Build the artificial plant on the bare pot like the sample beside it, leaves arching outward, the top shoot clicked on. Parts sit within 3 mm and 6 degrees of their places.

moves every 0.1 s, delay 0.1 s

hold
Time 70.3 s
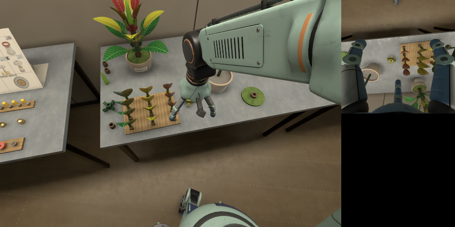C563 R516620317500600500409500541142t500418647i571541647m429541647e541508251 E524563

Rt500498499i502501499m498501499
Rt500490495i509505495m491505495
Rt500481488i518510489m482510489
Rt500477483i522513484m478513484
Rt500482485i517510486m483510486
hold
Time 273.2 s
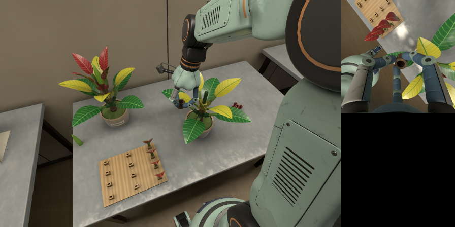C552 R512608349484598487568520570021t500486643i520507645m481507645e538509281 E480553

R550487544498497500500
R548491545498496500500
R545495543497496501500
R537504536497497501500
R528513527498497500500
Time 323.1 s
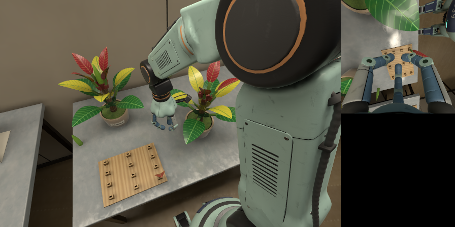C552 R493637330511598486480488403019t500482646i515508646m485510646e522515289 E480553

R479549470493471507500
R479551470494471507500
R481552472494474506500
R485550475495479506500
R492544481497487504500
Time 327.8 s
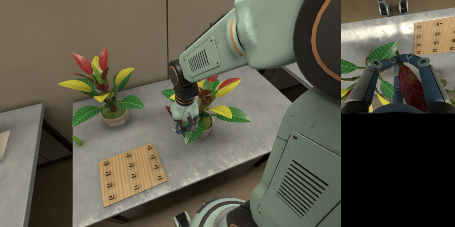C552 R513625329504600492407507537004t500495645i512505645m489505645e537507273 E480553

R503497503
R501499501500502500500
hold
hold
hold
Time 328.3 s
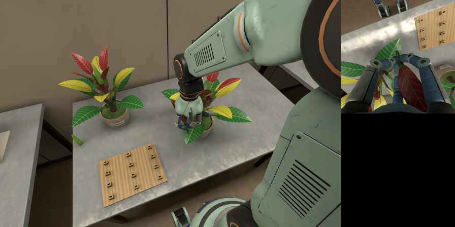C552 R514624330504600492411508545004t500495645i512505645m489505645e537507273 E480553

B501503500
B503509500
B505516500
B507522500
B508527500
B509530500
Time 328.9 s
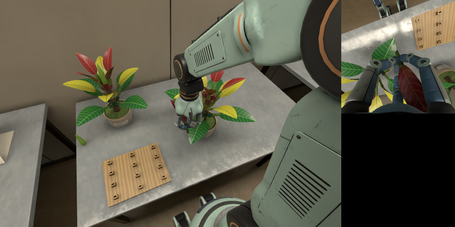C552 R514624330504600492411507545004t500495645i512505645m489505645e535506273 E480553

B510533500
B511534500
B511535500
B511534500
B510531500
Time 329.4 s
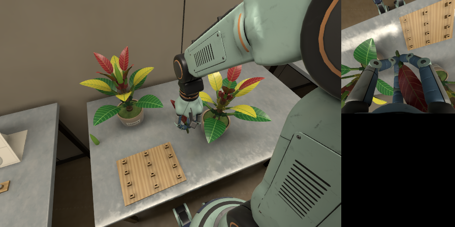C552 R514624330504600492411508545004t500495645i512505645m489505645e535507273 E480553

B508527499
B507523499
R501500500 B505517500
B503511501
hold
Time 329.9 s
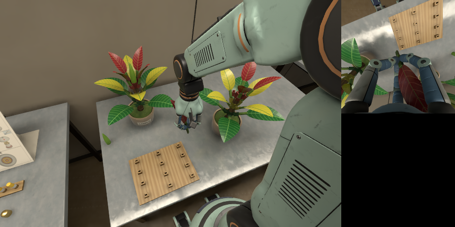C552 R515624330505600492411508545004t500495645i512505645m489505645e537506273 E480553

hold
hold
hold
hold
R508491506500499500500
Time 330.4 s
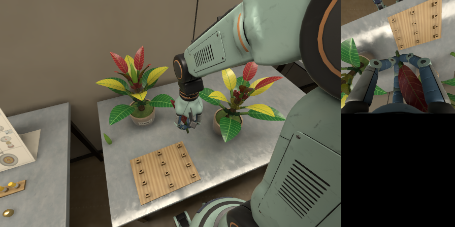C552 R514624330504600492411508545004t500495645i512505645m489505645e537507273 E480553

R519481514499498500500
R530471522499497499500
R537466528499496499500
R541466532499496499500
R544469536499497498500
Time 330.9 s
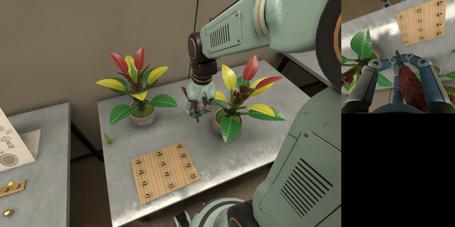C552 R528611340505599491409508540004t500495645i512505645m489505645e540506273 E480553

R544477538499498497500
R545484541499500497500
R544493544499501497500
R544500546499502497500
R542507545499503496500
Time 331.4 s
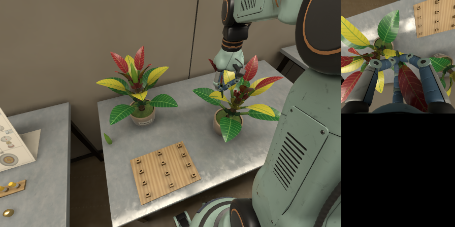C552 R553601362508599488409512539004t500495645i512505645m489505645e544513291 E480553

R538512542500504496500
R530517533501503497500
R523521522501502498500
R513518510
R506514503501501499500
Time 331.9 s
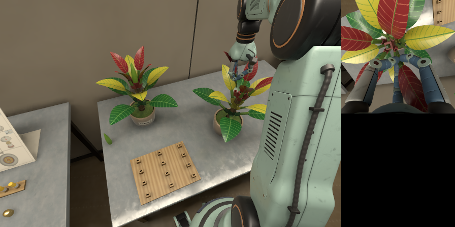C552 R570609379512598487411517543004t500495645i512505645m489505645e550522306 E480553

hold
R500502500
hold
hold
hold
R498502499499500499500
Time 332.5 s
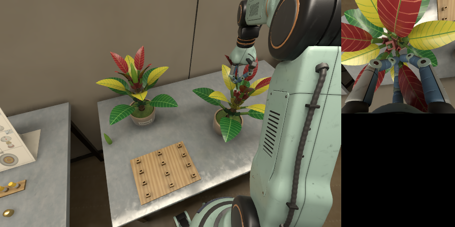C552 R571612380513598487412517544004t500495645i512505645m489505645e550523307 E480553

R497503499498499498500
R496504500498499498500
R496504500498500498500
R498504500
R500504501
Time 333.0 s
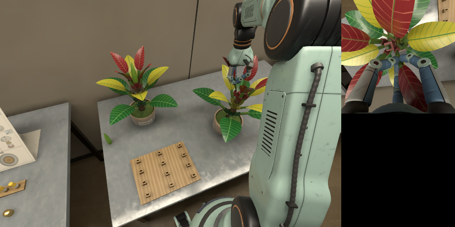C552 R569613379516597484412521543004t500495645i512505645m489505645e549524308 E480553

hold
R500502501
R500502502
R500502502i490495494m509495495
R500502502
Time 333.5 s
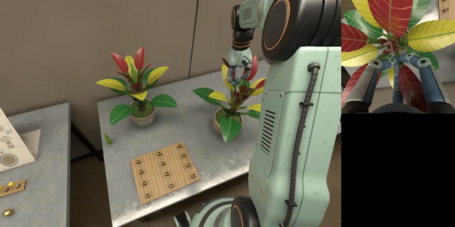C552 R569615380516597484412521543004t500495645i512505645m489505645e549525309 E480553

R499502501
R500502500
R501502499
hold
hold
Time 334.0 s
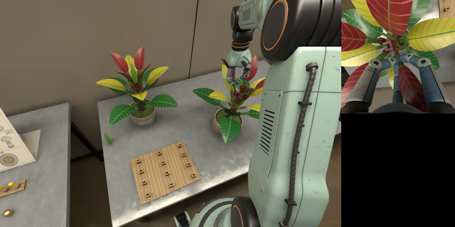C552 R569616380516597484412521543004t500495645i511505645m489505645e549525310 E480553

hold
R501502498501495502500
R503505497501490505500
R505506496501488506500
R505507496502489505500
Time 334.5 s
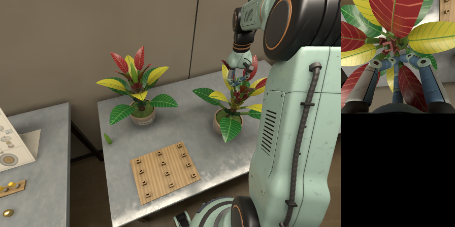C552 R570617379513598486408517535004t500495645i511505645m489505645e550524308 E480553

R504508497502491503500
R502507497502493501500i491494495m510497495
hold
Rt500504498i494496497m508498497
R500502500t500501499i498499499m503499499
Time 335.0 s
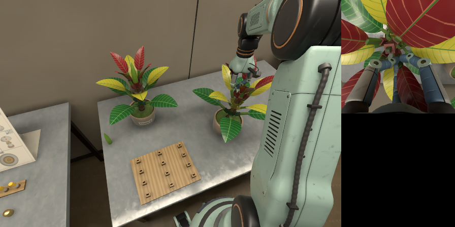C552 R571620378510599491403512523004t500495645i511505645m488504645e551522306 E480553

Rt500499500i501501500m499500500
Rt500496500i503502500m497502500
Rt500495500i504503500m496503500
Ri503502500
Rt500495500
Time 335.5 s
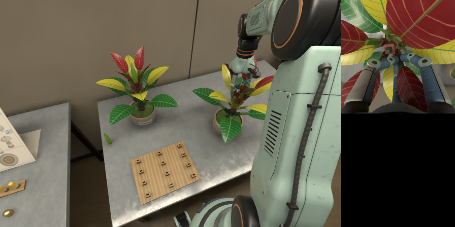C552 R571620378510599491403512523011t500491645i514507645m485506645e551522306 E480553

Rt500493502i499500501m500501501
Ri499500501m501501501
Rt500495502i500501501m501501501
hold
Rm500501500
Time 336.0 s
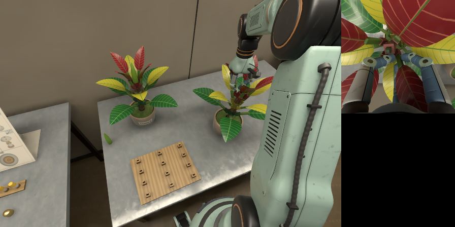C552 R571620378510599491403512523019t500482647i515509646m485509646e551522306 E480553

Rt500499500
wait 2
R507492498
R514482496t500499500i501501500m499501500
R515470493501501500500
R509461492502502500500t500495500i505503500m495503500
R491452492503503499500
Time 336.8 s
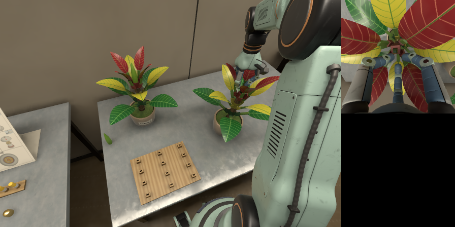C552 R576611376510599492404512524021t500481647i516509646m484509646e551518301 E480553

R472448492504504498500t500494500i505503500m495503500
R457453491504504499500t500495500i504502500m496502500
R448462490504503500500t500495500i504502500m496503500
R442474489504500501500
R437485488503498503500
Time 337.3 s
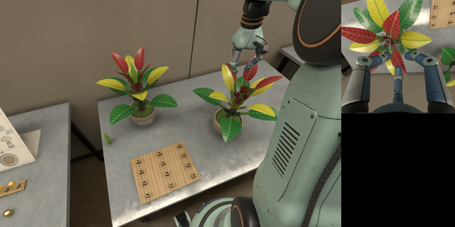C552 R557587371512599499406511531037t500473647i523513646m478513646e543510285 E480553

R435496488502497504500
R435504488501496504500m499500500
R435510487501495504500
R434514487501494504500
R435514487501494505500
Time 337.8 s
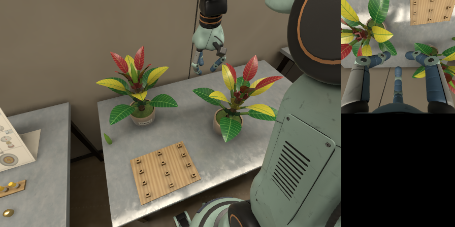C552 R522587365506600504403505524040t500472647i524514646m476514646e537508280 E480553

R434514487501494505500
R436514487501495505500
R436515488501495504500
R435515487501494504500
R434515487502494505500
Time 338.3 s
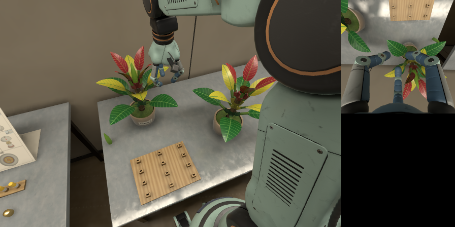C552 R487594358499600506401499514040t500472647i524514646m476514646e528511282 E480553

R435518488502495504500
R436521488501495503500
R438526489501496502500
R441532490502498501500
R443538492502500499500
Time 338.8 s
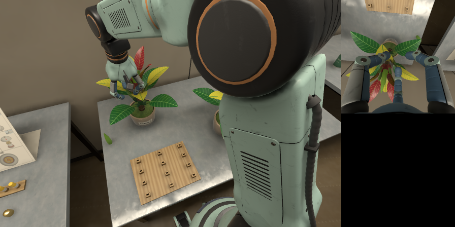C552 R452605351495599509400494506040t500472647i524514646m476514646e512519288 E480553

R447542493502501498500
R451547495502502497500
R455551496502503496500
R458554496502504495500
R460555497502505495500
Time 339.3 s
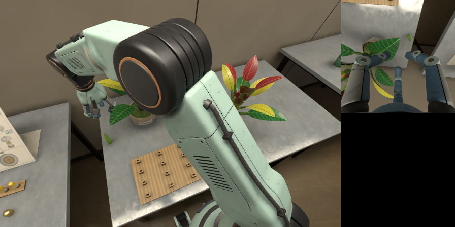C552 R425629348502599512400501510040t500472647i524514646m476514646e488539295 E480553

R464556498502505495500
R469557499502504495500
R480551501502503497500
R490542503501502499500
R497530504
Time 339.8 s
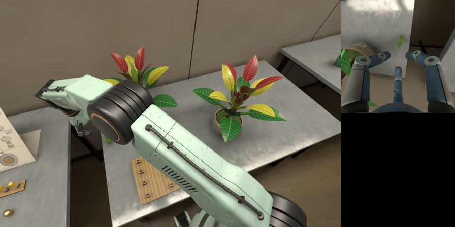C552 R410657347512598514402510517040t500472647i524514646m476514646e472566298 E480553

R500519503
R501508502
hold
hold
R500500500
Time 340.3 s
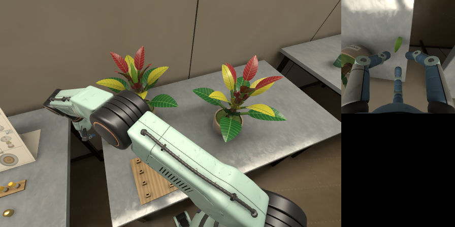C552 R410664349512598514402509518040t500472647i524514646m476514646e471570299 E480553

hold
hold
R502511500501500499500
R504523500
R504527500
R504525501
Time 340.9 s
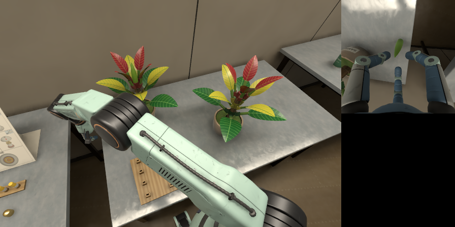C552 R411672349513598515402510518040t500472647i524514646m476514646e470573299 E480553

R504524502
R503520503
R502519503500499500500
R502518503t500501500m501500500
R502516502t500508498i492495497m509495497
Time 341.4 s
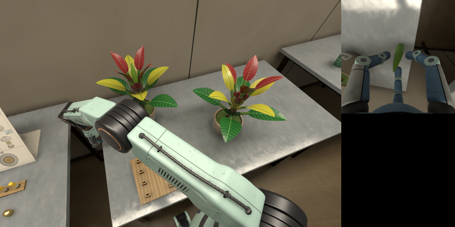C552 R413683350513598515402510517040t500472647i524514646m476514646e470580301 E480553

R501513502t500505500i497498500m504498500
R501507501t500505500i497498500m503498500
R501503501t500503501i499500502m501499502
Rt500504500i498499501m503498501
R500501500t500505500i497498500
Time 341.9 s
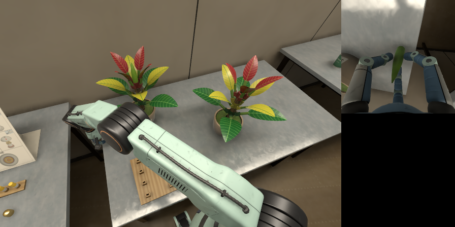C552 R413687351513598515402510517027t500480647i519511647m481511647e469583301 E480553

R500501500t500505500i496498500m505497500
R500501500t500505500i496498500m505497500
Rt500505500i496498500m505497500
Rt500506497i492495496m509495495
R500501500t500517490i478487486m523487485
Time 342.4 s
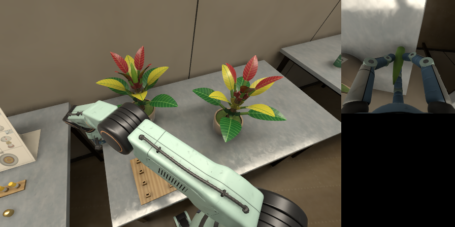C552 R413687351513598515402510517019t500484647i516509647m485509648e469583301 E480553

Rt500527482i467481473m534480471
Rt500529480i465480470m535480469
Rt500528481
R499493500i465481471m534480470
R499480498t500527482
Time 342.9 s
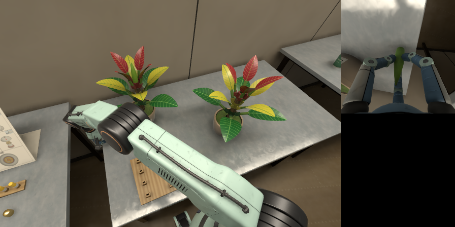C552 R413686351513598515402510517015t500487645i516508646m487508646e469582301 E480553

R503469492501500500500
R512463484502500500500
R521459476503499500500
R530457469504498500500
R535457468505498500500
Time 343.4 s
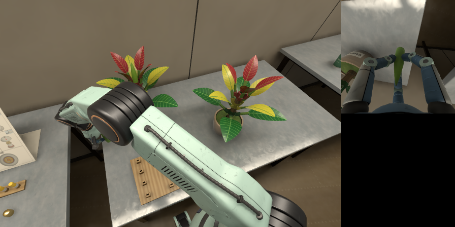C552 R421666341511597521402508516015t500487645i515508646m487508646e476554295 E480553

R538457470504499499500
R543455474503499499500
R546456481503500499500
R548456488502501500500
R550458495
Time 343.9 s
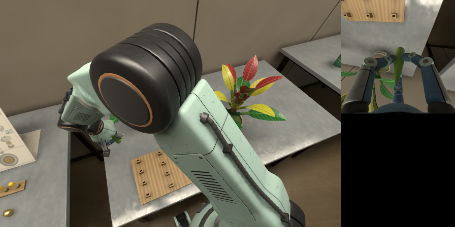C552 R445642329510596527401506515015t500487645i515508646m487508646e497525284 E480553

R552459503498502500500
R554460511497503500500
R553462516497503500500
R553463518497503500500
R554464519497504500500
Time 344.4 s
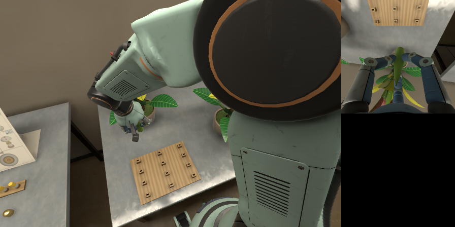C552 R473621333509597523402505518015t500487645i515508646m487508646e523510276 E480553

R554464520496504500500
R554463521496503500500i464482470
R554463521497503500500
R553464520497504500500
R554464521497504500500
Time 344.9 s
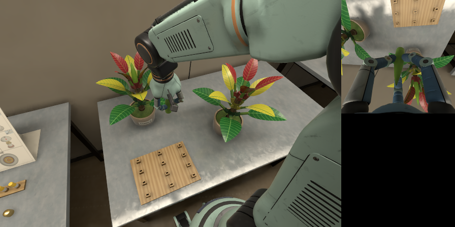C552 R502602343509598517403504524015t500487645i515509646m486508646e539505266 E480553

R555464522497504500500
R555465521497504500500
R556468522497505500500
R558474524497506500500
R560483526498507499500
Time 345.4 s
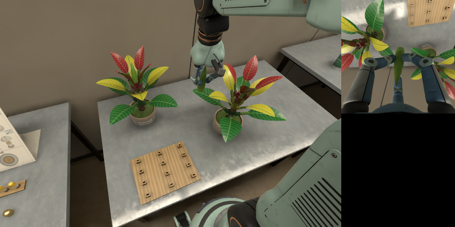C552 R532585354508599510405504532015t500487645i515509646m486508646e542504265 E480553

R562492528498510498500
R562501529499512497500t500526483
R560511530500513497500
R557519529501514496500
R554526528502515496500
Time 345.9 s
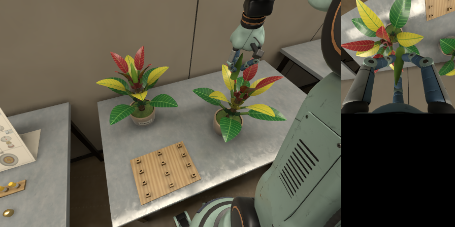C552 R564587369513599506415508552015t500487645i515509646m486508646e545508281 E480553

R546531524503513496500
R533532518502509497500
R520528511501506498500
R509521506
R503512502
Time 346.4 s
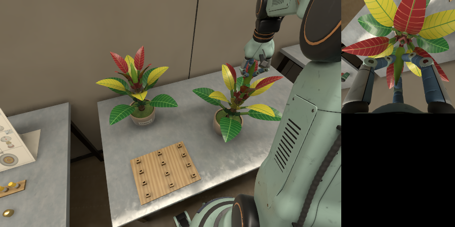C552 R579602377517598506424510564015t500487645i515509646m486508646e550514293 E480553

R501505500
R500501500
hold
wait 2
R499507496501500503500
R499515493501500505500
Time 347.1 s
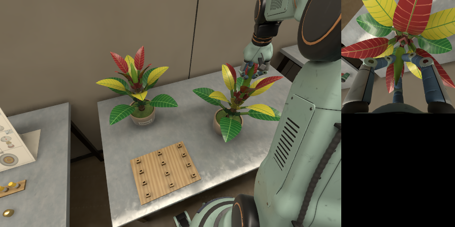C552 R580603377517598506424509564015t500487645i515509646m486508646e550514293 E480553

R499517494500500505500
R499515497
R500513499500500501500
R500511500
R500509500
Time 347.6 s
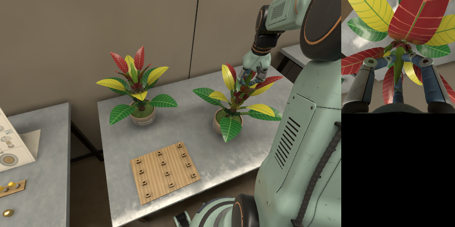C552 R579611374512599507424504564015t500487645i515509646m486508646e551514294 E480553

R500508500t501526483m535481470
hold
hold
hold
R501508501
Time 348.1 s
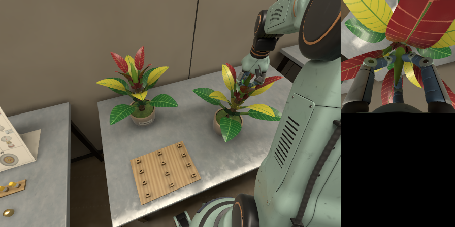C552 R579613374512599507424504564015t500487645i515509645m486508646e551514294 E480553

R501511501
R501514501t500527482i466480472m534480470
R501516501
R501518501
R501519502
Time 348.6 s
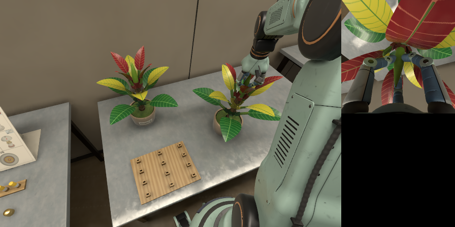C552 R579614375512599508424504564015t500487644i515508645m486508645e552515295 E480553

R501519502
R501518502
R501512502
R501506501
R500502501
R500499501
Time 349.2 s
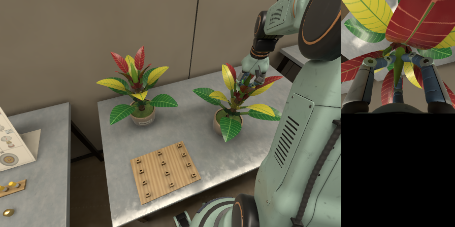C552 R579613374512599507424504564015t500487644i515508645m486508645e551514294 E480553

R500497501
R500497501
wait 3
Rt500515492i480489488m519489488
R500498501t500501500i499500500m501500500
R500499501t500498500i502501500m498501500
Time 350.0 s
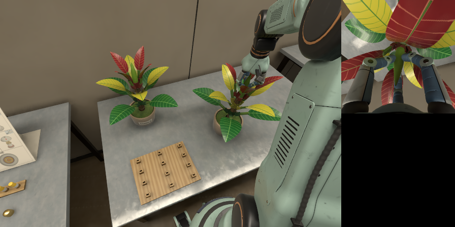C552 R579613374511599507424504564017t500485645i516508646m486508646e551514294 E480553

Rt500496500i503502500m497502500
R500501500
hold
hold
R500500500t500497500m498501500
R500497500t500496501
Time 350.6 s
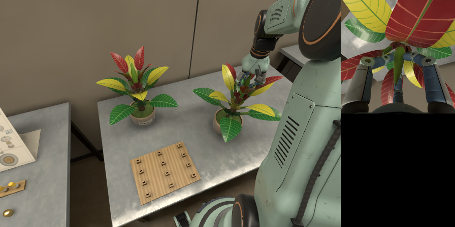C552 R579613374512599507424504564024t500482645i519510646m483510646e551514294 E480553

R498485499i501501501m497501501
R497471497m498501501
R496461496t500499501
R500457493t500494500i505503500m495503500
R515466481
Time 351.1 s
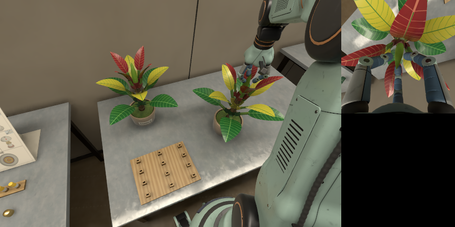C552 R578599373512599507424504564030t500477647i520511647m480511647e550511288 E480553

R532475469t500495500i504503500
R543484461t500493500i506504500m494504500
R547489458m495503500
R548491457t500490500i509505500m491505500
R547491458t500495500i505503500m495503500
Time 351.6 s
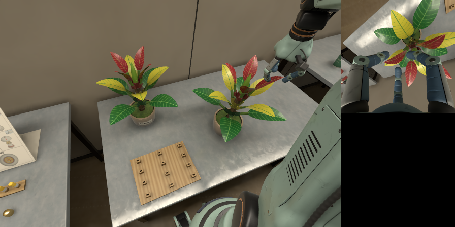C552 R597588355511599508424504564048t500468646i528516646m473516646e551506275 E480553

R541493463t500492500i508504500m492504500
R533494470i505503500m495503500
R523496480t500495500i505503500m495503500
R514498488t500497500
R506499495
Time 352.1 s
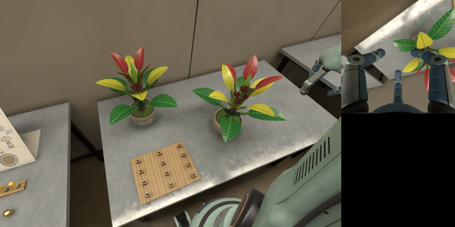C552 R615585339511599508424504564067t500458646i536521646m464521646e551505270 E480553

R502500499
hold
hold
hold
hold
